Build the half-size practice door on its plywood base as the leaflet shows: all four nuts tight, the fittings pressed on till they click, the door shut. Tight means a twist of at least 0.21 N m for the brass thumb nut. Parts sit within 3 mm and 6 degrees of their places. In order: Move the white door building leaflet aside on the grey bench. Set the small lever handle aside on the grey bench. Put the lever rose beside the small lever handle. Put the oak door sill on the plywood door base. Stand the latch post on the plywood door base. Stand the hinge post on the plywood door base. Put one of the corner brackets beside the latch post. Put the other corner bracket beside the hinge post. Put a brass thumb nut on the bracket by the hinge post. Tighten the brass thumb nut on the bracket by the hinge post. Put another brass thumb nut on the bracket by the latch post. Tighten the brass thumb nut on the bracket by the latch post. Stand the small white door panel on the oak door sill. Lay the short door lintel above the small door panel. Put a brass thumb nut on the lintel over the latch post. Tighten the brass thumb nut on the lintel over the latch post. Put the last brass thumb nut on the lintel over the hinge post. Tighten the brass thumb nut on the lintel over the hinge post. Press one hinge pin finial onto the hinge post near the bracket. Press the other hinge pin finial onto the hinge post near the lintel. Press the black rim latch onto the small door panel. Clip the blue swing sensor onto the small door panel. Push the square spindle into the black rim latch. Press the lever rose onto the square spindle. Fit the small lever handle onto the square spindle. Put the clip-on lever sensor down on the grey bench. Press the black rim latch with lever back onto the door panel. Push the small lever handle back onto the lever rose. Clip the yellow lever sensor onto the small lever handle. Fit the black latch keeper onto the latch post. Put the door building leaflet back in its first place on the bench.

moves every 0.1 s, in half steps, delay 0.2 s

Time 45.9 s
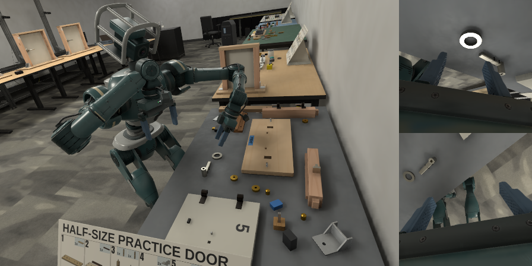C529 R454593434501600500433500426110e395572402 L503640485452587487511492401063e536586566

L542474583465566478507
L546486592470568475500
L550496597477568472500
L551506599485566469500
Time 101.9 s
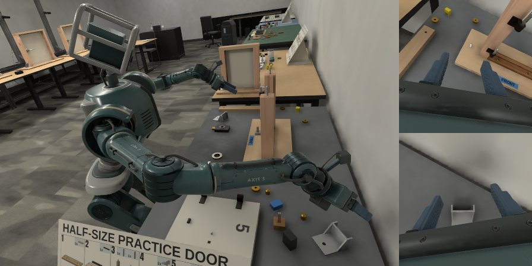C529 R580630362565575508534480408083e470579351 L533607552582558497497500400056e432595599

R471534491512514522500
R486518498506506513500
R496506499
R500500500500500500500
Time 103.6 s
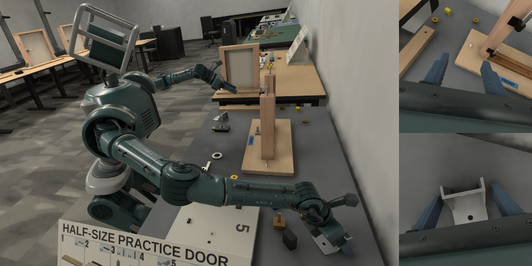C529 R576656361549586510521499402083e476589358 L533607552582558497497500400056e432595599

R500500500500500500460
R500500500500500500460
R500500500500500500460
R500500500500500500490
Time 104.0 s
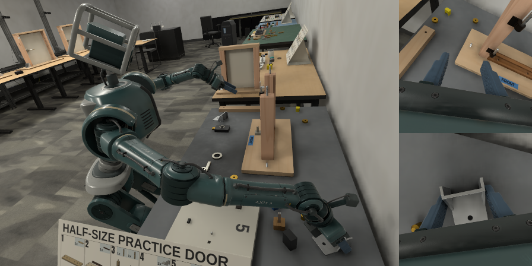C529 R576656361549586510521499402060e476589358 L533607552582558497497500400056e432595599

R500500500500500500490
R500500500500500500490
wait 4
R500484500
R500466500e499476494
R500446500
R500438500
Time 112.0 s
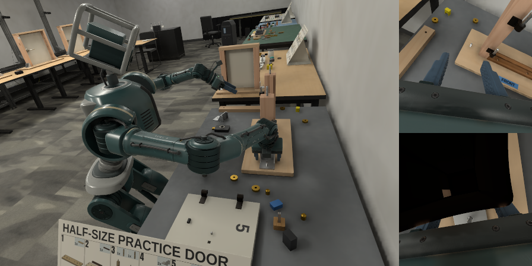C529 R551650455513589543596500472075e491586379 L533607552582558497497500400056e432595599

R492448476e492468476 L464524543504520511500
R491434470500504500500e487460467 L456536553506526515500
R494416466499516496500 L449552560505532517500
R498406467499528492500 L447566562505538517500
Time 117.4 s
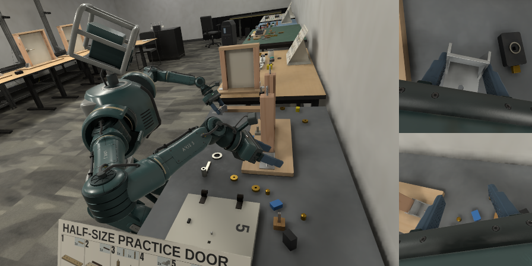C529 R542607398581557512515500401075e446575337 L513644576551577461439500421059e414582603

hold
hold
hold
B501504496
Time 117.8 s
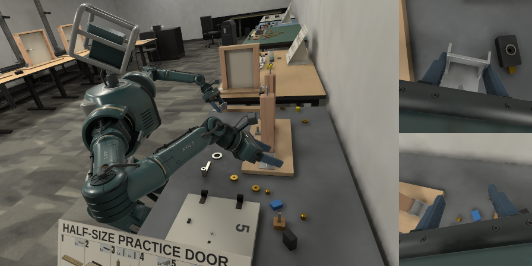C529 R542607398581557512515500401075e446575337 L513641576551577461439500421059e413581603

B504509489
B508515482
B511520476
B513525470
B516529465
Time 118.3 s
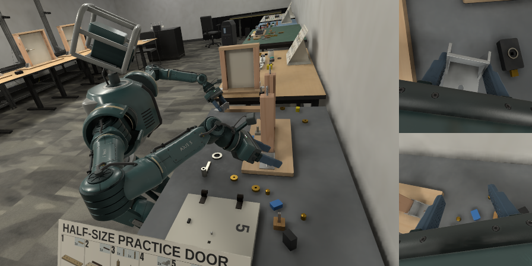C529 R541607398581557510512500401075e443575340 L518641576550577459437500423059e419581606

B518533461
B519534459
B519535458
B518534458
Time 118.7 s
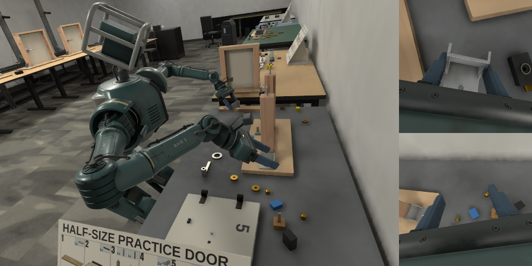C529 R540607397582557501502500400075e436575349 L535641577545577454429500429059e439581616

B517533460
L500500500500500498500 B516530463
B515526468
B512522473
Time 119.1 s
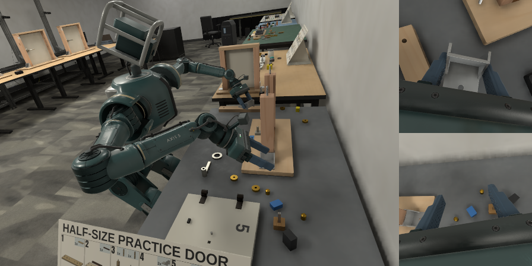C529 R537607395582557491489500401075e429575361 L555642575539577449421500439059e464581626

B509517479
B506511486
B503505494
hold
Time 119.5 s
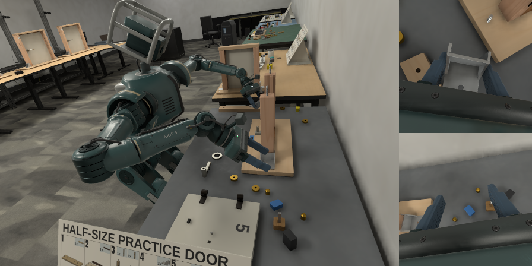C529 R536607395580557484481500402075e425575369 L568642572535576446416500446059e482581630

hold
hold
hold
L504490487502512500500
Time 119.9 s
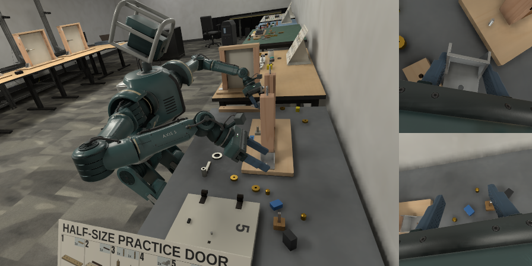C529 R536607394580557483480500402075e424575370 L570642571535576446415500447059e485581630

L507478472504526501500
L511466457505540503500
L513460447505552503500
L517468438502560502500
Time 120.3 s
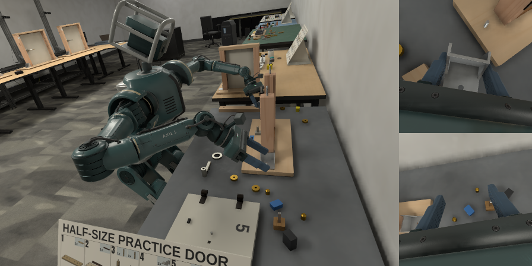C529 R536607394580557483480500402075e424575370 L571639568529577444411501455059e487584629

L518482432500562500500
L516504430498562500500
L512520431494558501500
L506530434494542501500
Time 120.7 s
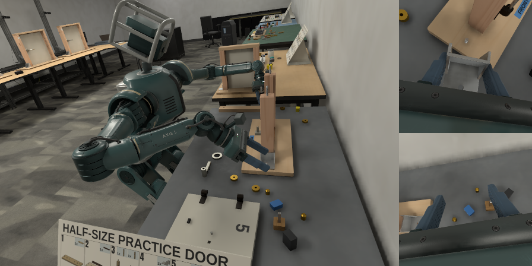C529 R536607394580557483480500402075e424575370 L574633556502579438400500496059e504598618

L499532439496522499500
L496528454498508498500
L494522469
L495510485500500500500
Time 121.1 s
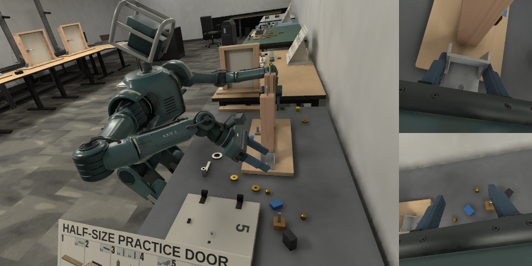C529 R536607394580557483480500402075e424575370 L576638541482576438404500527059e516605603

hold
hold
hold
L497506492502500500500
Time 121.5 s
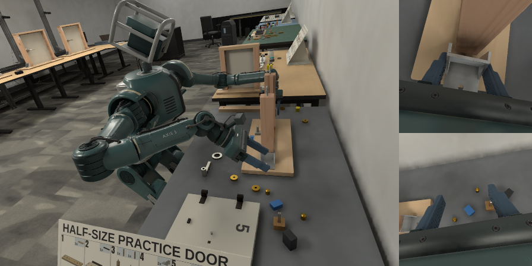C529 R536607394580557483480500402075e424575370 L575641537481576438404500528059e517607601

L491512483e500498502
L487512476502500500500
L491508473
L492508479
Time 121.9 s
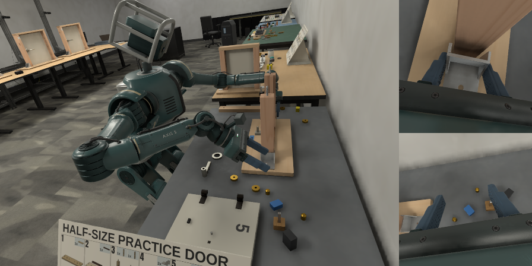C529 R536607394580557483480500402075e424575370 L574643535482577439404500528059e517607601

L495508485
L499506496
hold
hold
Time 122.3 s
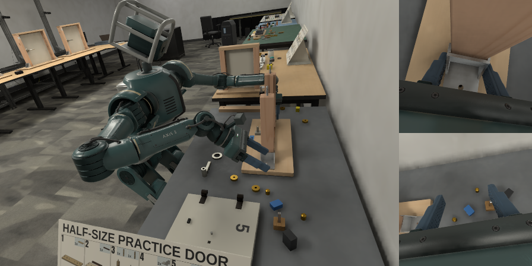C529 R536607394580557483480500402075e424575370 L572645531482577439404500528059e517607601

hold
L500502500
L498506500
L498508500
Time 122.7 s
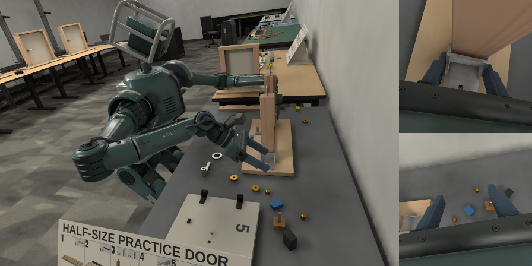C529 R536607394580557483480500402075e424575370 L572645531482577439404500528059e517608600

L500508500
hold
hold
hold
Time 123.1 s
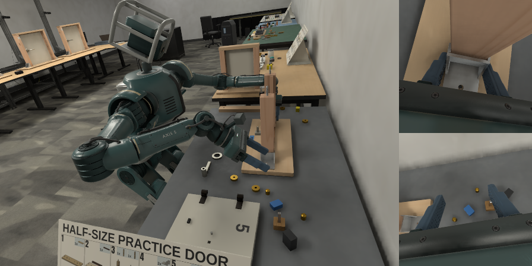C529 R536607394580557483480500402075e424575370 L572647531482577439404500528059e517608600

hold
L500508502
L500516502
L500520502
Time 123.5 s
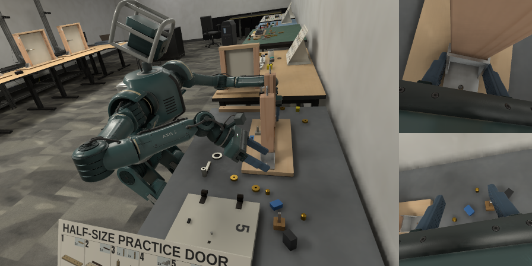C529 R536607394580557483480500402075e424575370 L572647531482577439404500528059e516608600

L500518502
L500512502
hold
hold
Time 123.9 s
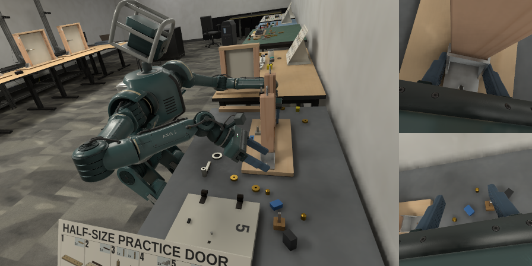C529 R536607394580557483480500402075e424575370 L572651531482577439404500528059e516610600

L500504502502500500516
hold
hold
hold
hold
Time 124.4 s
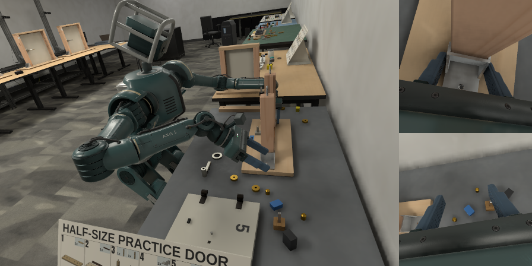C529 R536607394580557483480500402075e424575370 L572651531481577439404499528069e516610600

hold
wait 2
L504486509
L506470523
L510456535
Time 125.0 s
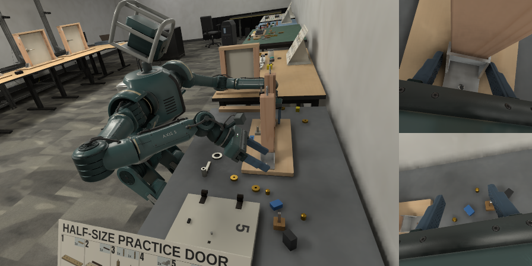C529 R536607394580557483480500402075e424575370 L572651531482577439404499528075e516610600

L514448542500498500500
L518452541511486504500
L517462536522472508500
L518472533528458511500
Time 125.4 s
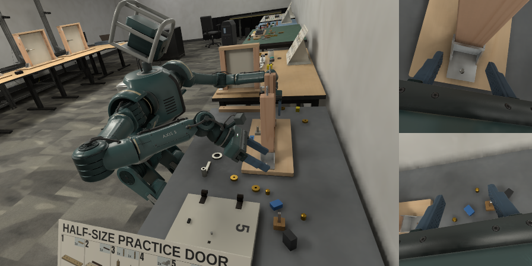C529 R536607394580557483480500402075e424575370 L575641539483578440404499526075e516606602

L520478533532448510500
L525484536532440508500
L527490538531436504487
L528494542529434501500
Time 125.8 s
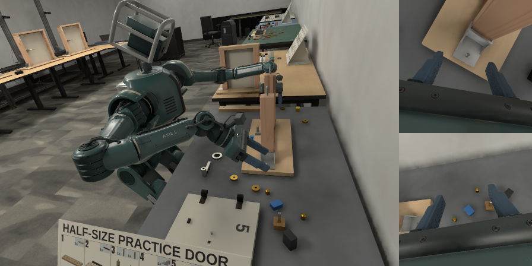C529 R536607394580557483480500402075e424575370 L579635546495589454401490492075e516600605

L530496543524432498480e494480513
L533500545519430492500
L533502547518428489500
L531504547514428485500
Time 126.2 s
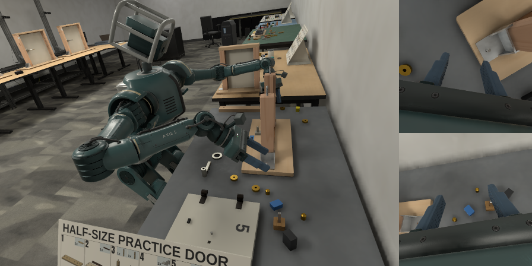C529 R536607394580557483480500402075e424575370 L585634556513596475418496443053e515596607

L531504547509430480500
L531506549506430477500
L529506548501432473500
L527510548499434470500
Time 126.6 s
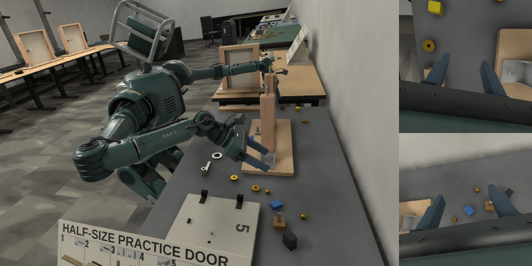C529 R536607394580557483480500402075e424575370 L592635566534594496458511410053e513595610

L525514550496434466500
L523520549491436463500
L520524545489442459500
L517522538491452463500
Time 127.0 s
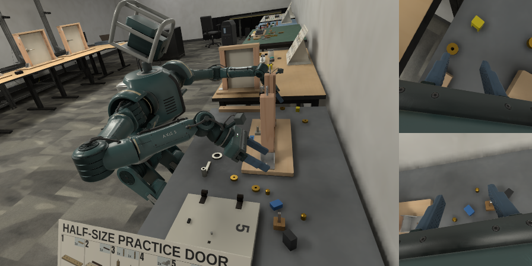C529 R536607394580557483480500402075e424575370 L598637577552584516510513401053e510597612

L511518526493466473500e492508503
L506510513495482485500
hold
hold
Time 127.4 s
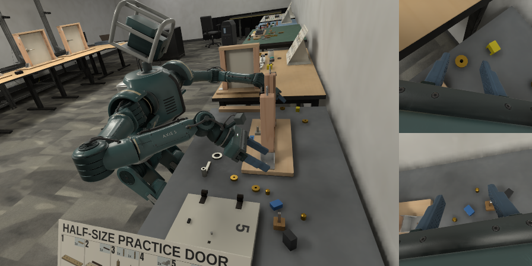C529 R536607394580557483480500402075e424575370 L601642584564571530541501409053e508600614

hold
L503512504
L505524505
L509538506500498500500
L514542508
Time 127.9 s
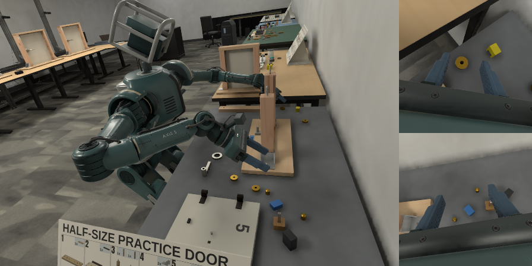C529 R536607394580557483480500402075e424575370 L602642584564570530542500409053e507601614

L514542508
L512540508
L511532506
L509524502
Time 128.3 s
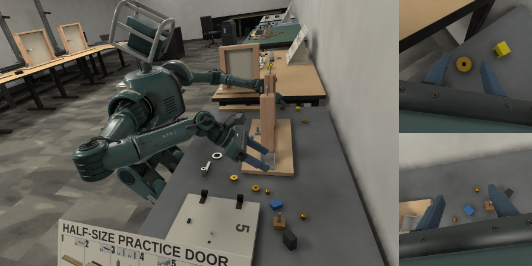C529 R536607394580557483480500402075e424575370 L604651586564571531543500410053e508604612

L504514501
hold
hold
L500498500498500500460
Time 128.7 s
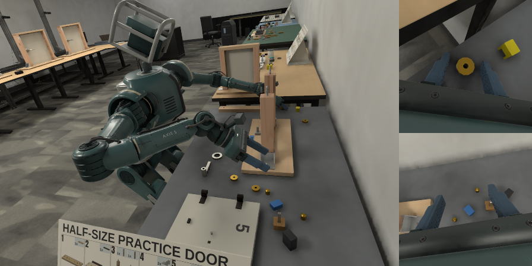C529 R536607394580557483480500402075e424575370 L606656587564571531543500410053e509606610

L500498500498500500460
L500498500500500500460
L500500500500500500460
L500500500500500500467
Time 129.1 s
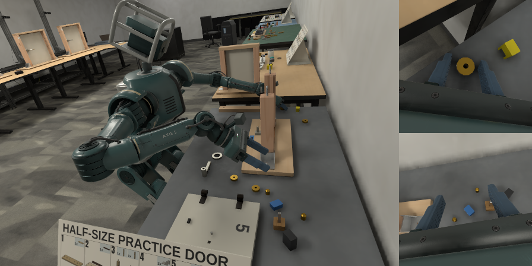C529 R536607394580557483480500402075e424575370 L606656587564571530543500410042e509606610

hold
hold
hold
L500484500
L500466500
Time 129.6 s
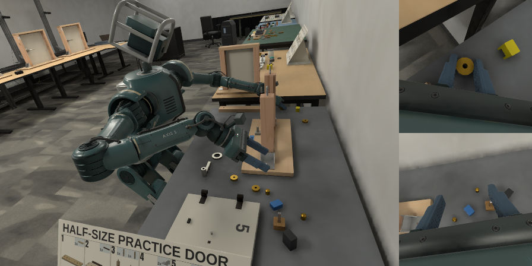C529 R536607394580557483480500402075e424575370 L606656587564571530543500410029e509606610

L500448500
L500440500
L502446500
L500462502
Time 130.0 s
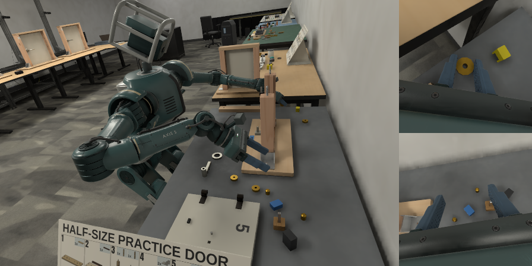C529 R536607394580557483480500402075e424575370 L606648587564571530543500410029e509604611

L500480502
L500494500
hold
hold
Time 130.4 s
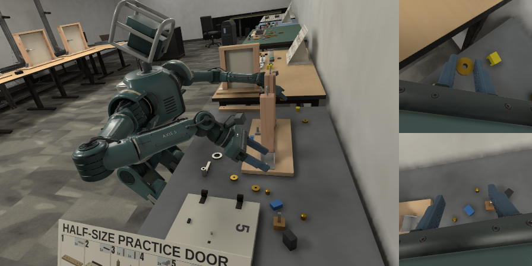C529 R536607394580557483480500402075e424575370 L606641587564571530543500410029e509601612

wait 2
Le497520494
Le496536489
Le496538487
Le496536487
Le495536485
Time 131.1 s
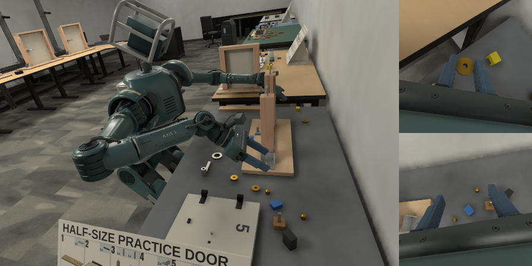C529 R536607394580557483480500402075e424575370 L606641587564571530543500410029e508605611

Le495538483
L500500502
hold
hold
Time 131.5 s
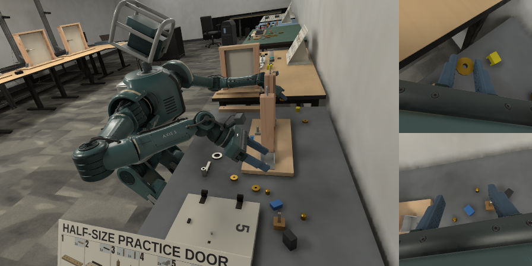C529 R536607394580557483480500402075e424575370 L606641587564571530543500410029e507613608

hold
L489496484501512504500
L477494466499524506500
L466492447499538508500
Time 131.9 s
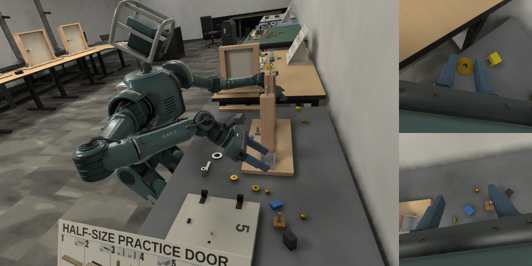C529 R536607394580557483480500402075e424575370 L606641587564571530542500409029e507614608

L459490432498550509500
L451486422497558507500
L446484418497562505500
L446484416498562502500
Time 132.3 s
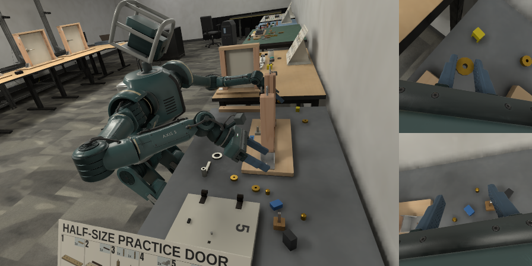C529 R536607394580557483480500402075e424575370 L598639574566575509512501401029e503611613

L446482414498562498500
L444482415495562495500
L444484419494560491500
L456502435494550491500
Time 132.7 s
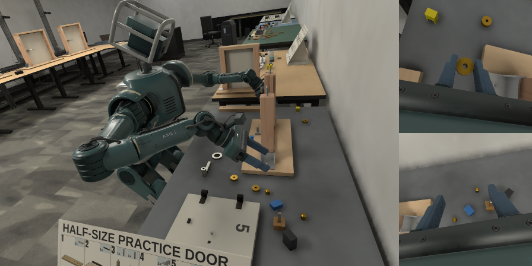C529 R536607394580557483480500402075e424575370 L586636556562575478467500406029e499607618

L469520455497534492500
L485530476497518496500
L494528491
L500518498
